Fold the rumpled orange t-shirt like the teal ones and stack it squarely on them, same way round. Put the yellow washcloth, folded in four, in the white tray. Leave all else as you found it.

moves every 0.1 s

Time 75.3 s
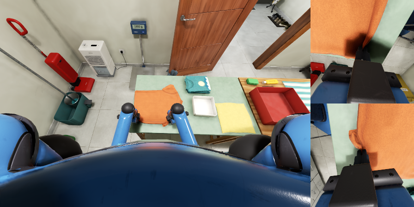C564 R528698309495600499470500595003e555650234 L461699311505600500499500400003e442650233 E500563

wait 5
L500501501
hold
hold
hold
R500499501500501501500 L500498501501500500500
R500496502502502501500 L499495502502500499500
R501492503504502501500 L499491503504500498500
R501488504506503502500 L499487504505500498500
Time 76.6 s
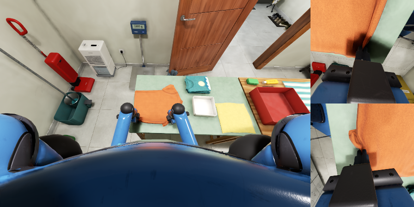C564 R528697309494600502472497596003e555650233 L461697312507600504499504400003e441650232 E500563

R500485506507504503500 L500485505506500498500
R500484507508505503500 L500485506507500498500
R500486507507505502500 L499486506507500498500
R500487508507504502500 L499487506507500498500
R501489508504505502500 L500489507505499499500
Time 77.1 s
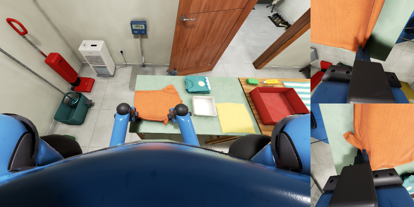C564 R528689313490598516480482596003e556649229 L461689315511598516500516401003e441649229 E500563

R501490509502506503500 L500491508502499499500
R500490511501507503500 L499492510501500499500
R500491513500507502500 L499492511501500499500
R500492514500507502500 L500492512501500499500
R500493514500507502500 L500493512502500499500
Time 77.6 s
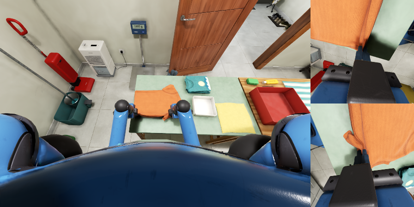C564 R528684319488597519494480598003e554650234 L461684320512597519501519402003e442650233 E500563

R501494513500506502500 L500495512502500499500
R501496512500506502500 L500498511501500499500
R500500510498507501500 L500501510498500500500
R500504510495507500500 L500503509495500501500
R500507510493507499500 L500506509493501502500
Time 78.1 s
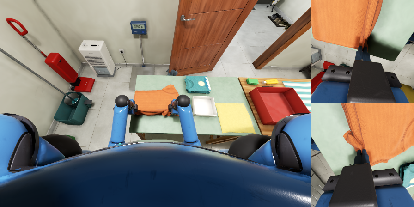C564 R529683326488598517506484598003e552650242 L461684327513598517501517401003e444650241 E500563

R500510510492507498500 L500510509493501502500
R500512510492507498500 L500512509493500502500
R500513509492508499500 L500512508493500502500
R500513509492508499500 L500512507493500502500
R500513508493507499500 L500512507493500502500
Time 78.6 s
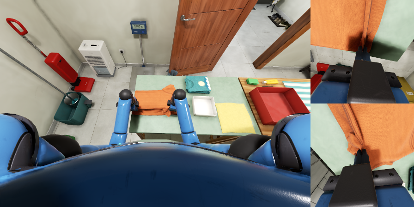C564 R529690331492600503520499598003e550650254 L461690331509600503499503400003e445650252 E500563

R500512506494505499500 L500512506494500501500
R500510505495504499500 L500510505496500501500
R500507504496504499500 L500507504497500501500
R500504503 L500504502
R500502501499501500500
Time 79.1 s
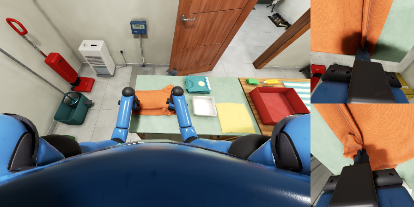C564 R529695334493600495528507596003e549649260 L461695334507600495499495400003e446649258 E500563

L500500500500500500500
hold
hold
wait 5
R501500501500500500510 L500500501500500500510
R501500503500500500520 L500500502500500500521
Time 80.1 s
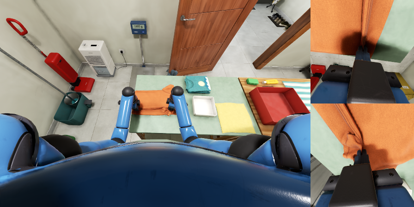C564 R529695334493600494528507596003e549649260 L461695334507600495499495400003e446649259 E500563

R501499505 L499500505
R501499506500500500532 L499500506499500500529
R501500507 L500500507
R502500508500500500516 L500499508
R502498510501499500500 L499499509502500500500
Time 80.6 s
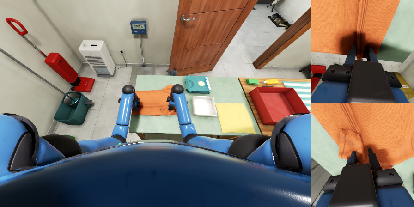C564 R530695338493600495528507596037e548648263 L461695338507600495499495400036e446649262 E500563

R502497511502498501500 L499498510
R502496512503497501500 L499497512502500499500
R502495513503497501500 L499496513503500499503
R503494511503497501500 L498495514
R504493507503497501503 L497494515502500499504
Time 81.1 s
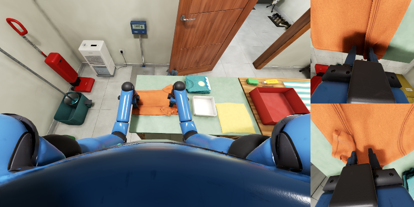C564 R531693344491600499523503597037e548647267 L460694344508600498499498400036e446648267 E500563

R508490503504495503500 L496491517503500498500
R513487500506493505504 L494488518504500497500
R519483498507492506500 L491484519504500496500
R523480497507492507500 L488481520504500496500
R525480496507493506500 L487481520503500497500
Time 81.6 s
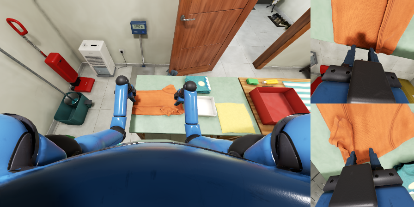C564 R541683344480598509509492599041e551649263 L455685356515599506499506400040e445646274 E500563

R524481497506493505500 L487482519503499498503
R519485497504495504500 L490486515502499498500
R513490498503497503500 L493491509501500498500
R506495499 L496495504
R502498500 L499498500501500500500
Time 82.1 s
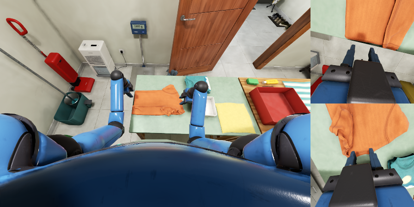C564 R548677343474596514503486599041e554649260 L451680362518598508500508400043e443643280 E500563

hold
hold
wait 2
R499500499500501500503
R498500498500502500500 L500500500
R497500496500503500500
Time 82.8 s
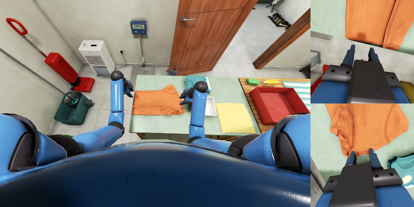C564 R548677343474596514504487599041e554649260 L451680361518598509500509400043e443644279 E500563

R496500495500505501500
R495501494500507501500
R494501492500508501500
R492501491500510502500
R491501491500511502500
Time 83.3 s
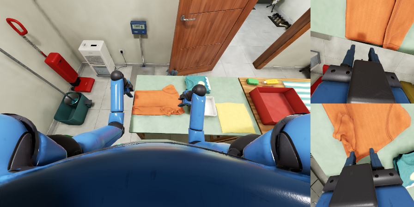C564 R545678339475595518519487597044e553650254 L451680362518598509500509400043e443644279 E500563

R491501490499512502500
R491502489499514502500
R490502489500515502500
R489502488500515502503
R489502487500516502500
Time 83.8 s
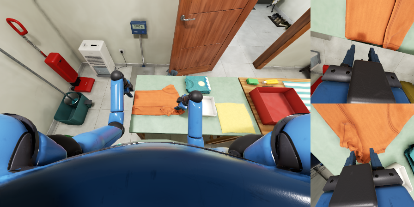C564 R539679333477594524544489589044e552650244 L451680362518598509500509400043e443644279 E500563

R489503488500517503500
R489503489500517503500
R489502489499517503500
R490503488499517503500
R490504488500518502500
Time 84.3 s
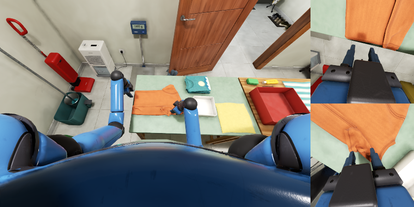C564 R533681327481594530572492569047e553650233 L451680362518598509500509400043e443644279 E500563

R490503490500518502500
R491503491500518503500
R492504491499517503500
R492504492499517503500
R493504493500517503500
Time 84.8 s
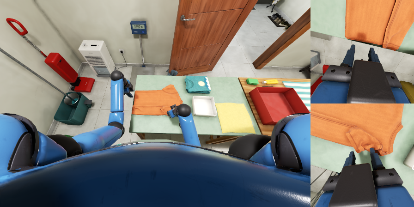C564 R528683322488593535591496541047e557649227 L451680362518598509500509400043e443644279 E500563

R495504495500516503503
R496504496500515502500
R496504498500514502500
R497506499500510501500
R498508500500507501500
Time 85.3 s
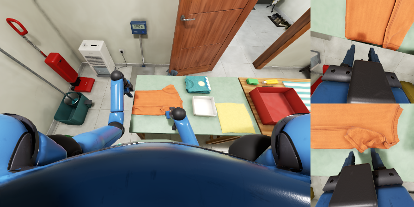C564 R526685320494593537599500515050e559648226 L451680362518598509500509400043e443644279 E500563

R498511501501505500500
R498513501501505500500
R499514501501506500500
R499514501501505500500
R499513501501505500500
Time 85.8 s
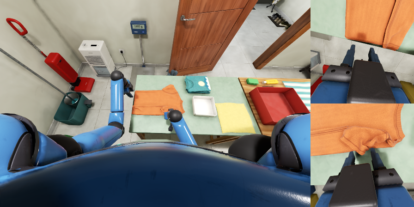C564 R525693321498592539600500505050e560648226 L451680362518598509500509400043e443644279 E500563

R499511501501504500500
R499508501501503500500
R499506501
hold
R500500500500500500497
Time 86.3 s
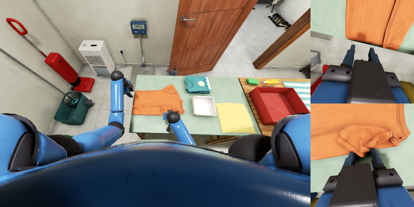C564 R525697321500592540600500500050e561648227 L451680362518598509500509400043e443644279 E500563

hold
hold
R500500500500500500508
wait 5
R500500499500500500490
hold
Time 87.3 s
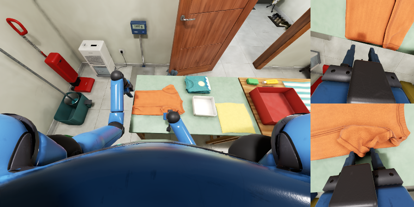C564 R525697321500592540600500500048e561648227 L451680362518598509500509400043e443644279 E500563

R500499500
hold
R500500500500500500497
hold
hold
hold
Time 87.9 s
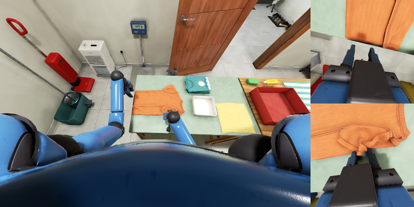C564 R525697321500592540600500500035e561648227 L451680362518598509500509400043e443644279 E500563

R500499500500500500490
hold
R500500500
R500500500500500500497
hold
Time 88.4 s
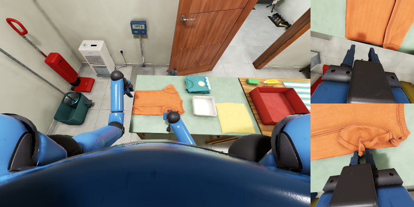C564 R525697321500592540600500500022e561648227 L451680362518598509500509400043e443644279 E500563

hold
R500500500500500500490
hold
hold
hold
